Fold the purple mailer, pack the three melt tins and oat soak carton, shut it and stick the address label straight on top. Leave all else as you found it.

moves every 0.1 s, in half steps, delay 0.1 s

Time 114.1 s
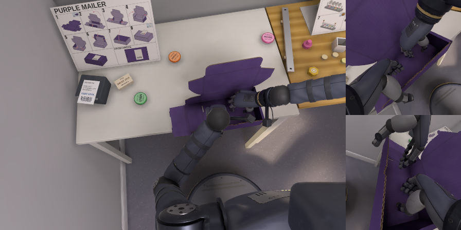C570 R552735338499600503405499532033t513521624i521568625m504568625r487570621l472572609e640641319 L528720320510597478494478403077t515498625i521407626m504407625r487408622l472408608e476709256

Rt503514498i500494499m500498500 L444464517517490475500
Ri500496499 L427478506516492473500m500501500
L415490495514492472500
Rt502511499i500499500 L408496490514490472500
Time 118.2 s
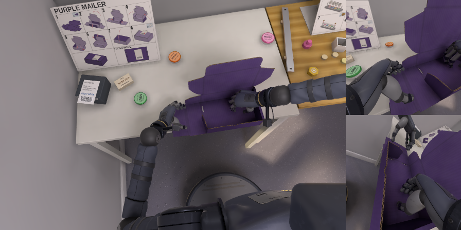C570 R553735338500600503405499532029t513523624i520565625m504568625r487570621l472572609e640641319 L490729332559580509506507400075t515499624i521409625m504408625r487408622l473409609e447698227

Rt502504500m500501500 L501504557499510496500
L527504530
Rt502507500i500501500 L543504500500500500500
Rt502509499i500499500m500499500 L544504472500494502500
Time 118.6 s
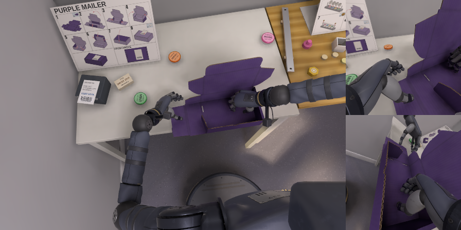C570 R553735338500600502405499532031t514522623i521566624m504569625r487570621l472572609e639641319 L491729340561579505500506400075t515498624i521408625m504408625r487408622l473409609e448700234

Rt502511499i500498500 L537504458499490504500
Rt502512499m501498500 L546504464499488506500
L559504479498488508500
Rt502510499 L566504495498492510500
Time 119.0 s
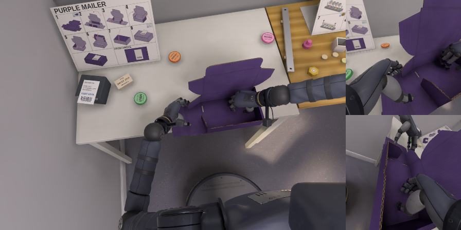C570 R553735338500600503405499532029t514522624i520565625m504567625r487570621l472572609e640641319 L501729332558581510508506401076t515498624i520408625m504408625r487408622l473409609e455704226

Rt502508499i500501500m500501500 L566504505498494512500i501501500
Rt502506500 L567504513497494514500
Rt502505500i500502500 L566504517499496514500
Rt502504500m500501500 L566504517499498514500
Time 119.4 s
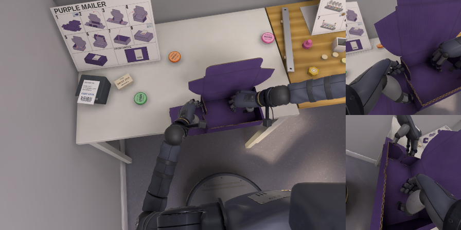C570 R553735338500600503405499532029t513522623i520565624m504568625r487570621l472572609e640641319 L515729332550586512513506401075t514498624i521409625m504408625r487408622l473409609e468710230

Rt502505500 L562504516497498514500t501502500i501497500m500498500r500497500l499495498
Rt502507500 L540504514t501503500i501496500
Rt502510499i500499500m500499500 L511504508497498504500m500497500r500498500
Rt502512499i500498500m500498500 L476498499492500500500t501503500i500499500
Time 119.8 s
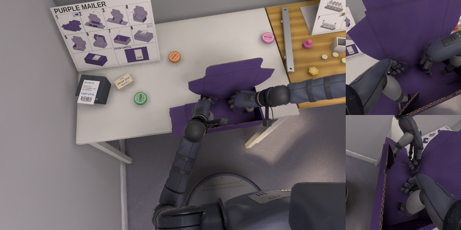C570 R553735338500600503405499532030t514522623i521566624m504568625r487570621l472572609e639641319 L524730334543590512514507401077t514499624i522407625m504408625r487406622l473408608e476712234

L451492490485500501500m500497500
Rt502511499 L427488487486500507500t501502500i499500500
Rt502509499 L415490487493500513500m501500500
Rt502507500i500501500m500501500 L415490485503502517500t501500500m500501500
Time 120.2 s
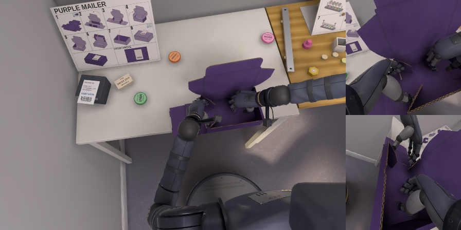C570 R553735338500600503405499532027t514523623i521564624m504567625r487570621l472572609e640641319 L513727331539592505514500401081t515502624i521406625m504405625r487405622l473407608e467709233

Rt502505500i500502500m500502500 L421492478511502518500t500499500
Rt502504500 L428492471518502520500t499499500
Ri500502500 L439494467523504519500
Rt502506500 L465498481516504513500
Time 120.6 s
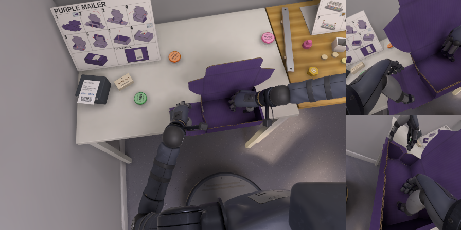C570 R553735338500600502405499532030t514522623i521566624m504568625r487570621l472572609e639641319 L498725326528595512513509401080t516501624i521406625m504406625r487405622l473407608e459705225

Rt502510499i500499500m500499500
Rt502512499i500497500m500498500 L499502506
Rt503513499
Rt502512499 L498504502502500500500t500496500i500504500m500504500r500504500l500505502
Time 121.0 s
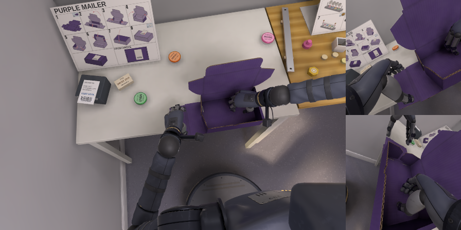C570 R553735338500600503405499532030t513522623i521566624m504568625r487570621l472572609e639641319 L494725323522596519510517402080t515501624i521406625m504406625r487405622l473407608e456703218

Rt502509499i501500500 L486506487511500506500t500488500i500512500m500512500r500512500l500512502
Rt501500501i500506501m500503501 L478508469522500515500i500512500m500512500
Ri500506501 L473508460527500518500t500489500i500510500m500510500r500510500l500503500
Rt502501501i500506501 L480508467524500515500t500493500i500504500m500502500l500501499
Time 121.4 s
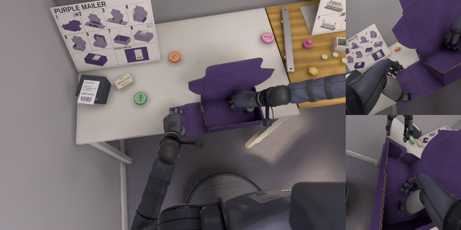C570 R553735338500600502405499532029t514522624i521566625m504568625r487570621l472572609e639641319 L490725318516594529508528404059t515490624i521417625m504417625r487416622l473418610e457700205

Rt502502501i500504501m500502500 L491506486t500498500i500503500m500503500
Rt503503501i500504501 L498504502t500495500i500504500m500503500
Lt500501500i500501500m500501500
Rt503504501 Lt500500499m500501500
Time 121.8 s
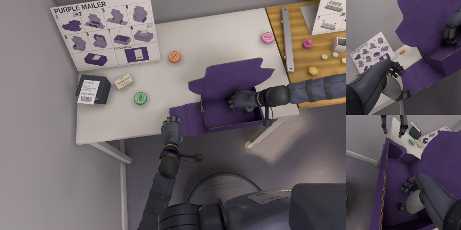C570 R552735338500600503405499532033t514521624i521569625m504570625r487570621l472572609e639641319 L488725315511592537507537407050t515486625i521421625m504420626r487420622l473419609e458698199

Rt503505501 Lt500501500
R499502504500500500500
Rt504506501i501502500
Rt502502500i501500500 Lm500499500
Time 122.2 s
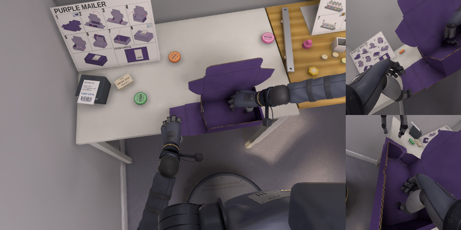C570 R553734338501600502405500532032t515524625i521572626m504570625r487570621l472572609e639640320 L488726315511592537507536407050t515486624i521421625m504421626r487420622l473419609e458698200

Rt499500499i500498500
hold
R502508500500500502500t499499499 L498500498502500500500
R508518500498500502500 L497502493504500503500
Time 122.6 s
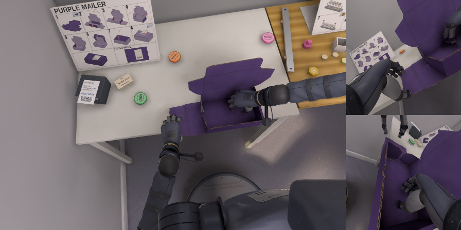C570 R552735338500600502405499532031t516525624i521571626m504570625r487570621l472572609e639641319 L488726316511592537507536407050t515485625i521421625m504420626r487420622l473419609e458698199

R515528499496500501500t499499500 L495506485509500506500
L492516480518498510500
L492530480526496513500
R510528500t499497501i500497499 L496542487528494514500
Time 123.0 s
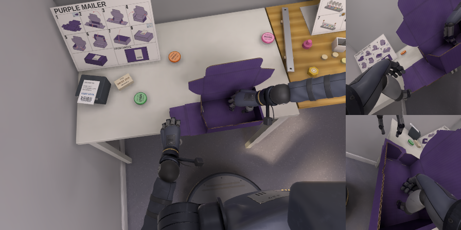C570 R552735338498600501405498532030t515526623i521572626m504570625r487570621l472572609e639640319 L487727313507590544506543410050t515485625i521421625m504420626r487420622l473419609e462697193

L499546496526494511500
Rt499496501 L500538512519496508500
Rt499495502i500497500 L498526528513498507500
L496510542
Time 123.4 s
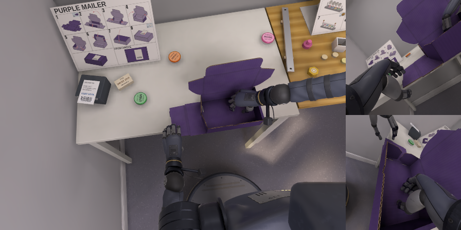C570 R553735338498600501405498532029t515527623i521570625m504571625r487570621l472572609e639639320 L486735312498580560504561420050t515485625i521421625m504420626r487420622l473419609e483700187

Rt499494502 L496492542
Rt498493502 L499464526
L504442513500498500500
Rt498493502 L513432509500496500500
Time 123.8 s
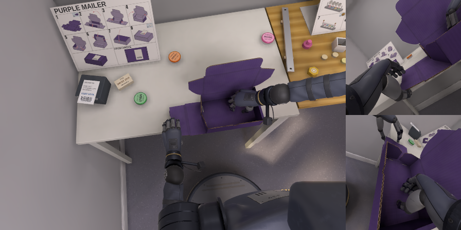C570 R552735338499600500405499532029t516526624i521569625m504570625r487570621l472572609e639639320 L485732318497579562504562422051t515486625i521421625m504420626r487420622l473419609e480702191

Rt498492502 L521432508498494500500
L528434512498492498500
Rt498491502i501500500 L534438513500492498500e521514518
Rt498490502i500501500 L542442516501490496500t500497500e515516527
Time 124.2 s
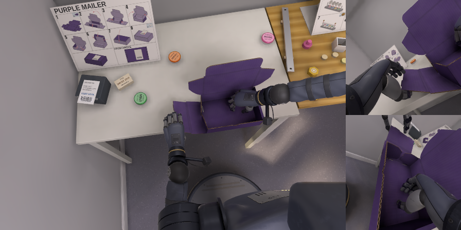C570 R552735338499600500405499532028t515526624i521568625m504570625r487570621l472572609e638639320 L490716320494579561509562422052t515487625i521421625m504420626r487420622l473419609e484704193

L547448518499490494500e519520536
Rt498489502 L553454521498488489500e528524544
Rt498489502i500501500 L550468524498490487500e525522546
Rt498488501 L539498528498496481500t500496500e515516538
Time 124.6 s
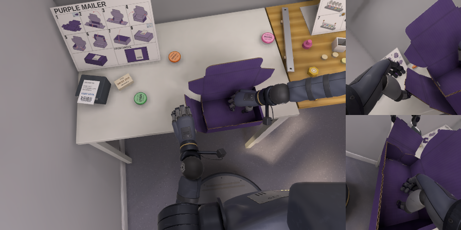C570 R552735338499600500405499532029t515526624i521569625m504570625r487570621l472572609e638639320 L498706322493579561517561423052t515487625i521421625m504420626r487420622l473419609e487707199

L524534531494504478500t501497499e495510525
Rt498487501 L510560531494512478500e462502517
Rt498487502 L504566529497520483500
Rt498487502 L509558524498526489500t501501500
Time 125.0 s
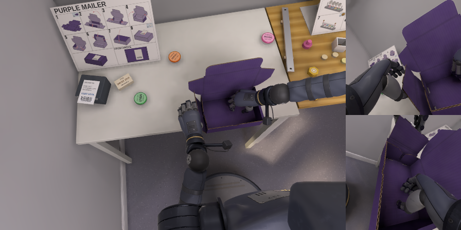C570 R552735338499600500405499532029t515525624i521569625m504570625r487570621l472572609e638639320 L505713328508581559523556420048t515483624i521421625m504420626r487420622l473419609e482709207

Rt498487502 L516540520498530498500t500502501
Rt498486502 L522520513500534502500i501500500
L524504511501536504500
L523498509501534506500
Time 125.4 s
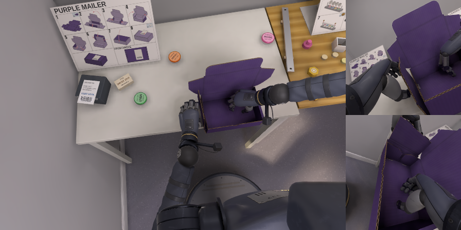C570 R552735338499600500405499532030t515525624i521570625m504570625r487570621l472572609e638639320 L509719331523580555505555417050t515485625i521420625m504420626r487420622l473419609e463705213

L521498508501532506500
Rt498486501 L519496506501530506500
L521498506499528506500
L521500508498530510500i502500500
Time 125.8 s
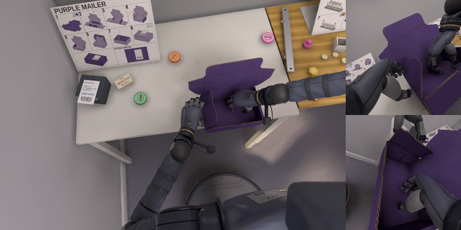C570 R552735338500600500405499532031t515524624i521570625m504570625r487570621l472572609e638639320 L512718331531581550484556419050t515485625i520421625m504420626r487420622l473419609e447698223

L519502508497534514500
L516504509497534516500
L513506509496534518500i502500501
L511504508496532518500
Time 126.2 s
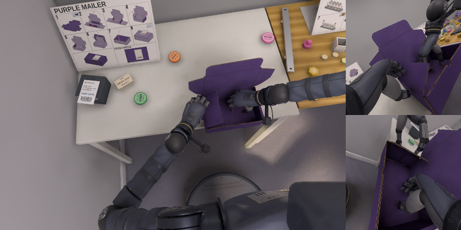C570 R552735338499600500405499532031t515524624i521570625m504570625r487570621l472572609e638639320 L515718332533584542463553424050t515485625i521421625m504420626r487420622l473419609e437690234

L511504508496528518500
L511506508498526518500i501501500
Rt499486502 L511506508500526520500
L511506508502526523500i500502500
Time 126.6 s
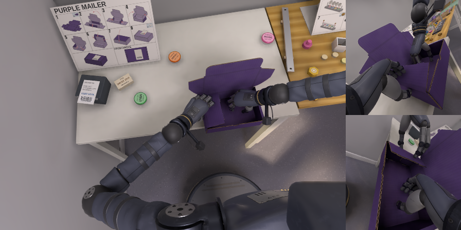C570 R552735338499600500405499532031t515524624i521570625m504570625r487570621l472572609e638639320 L517719333529589534439545435051t515485625i522420626m504420626r487420622l473419609e428675251

L511506508502524523500
L509506506501524525500i499501500
L509506506503524527500i499501499
L509508508505524527500
